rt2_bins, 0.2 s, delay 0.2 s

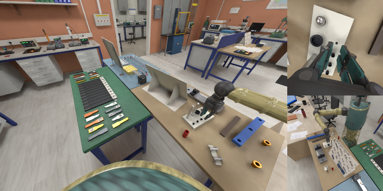R 673 -256 65, 0 0 -100, -69 -72 -1, 22. Base. Camera 130 26 614, 72 24 -65, 32 -95 0

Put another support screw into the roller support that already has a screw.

0 126 130 119 128 128 128 205 128 128 128
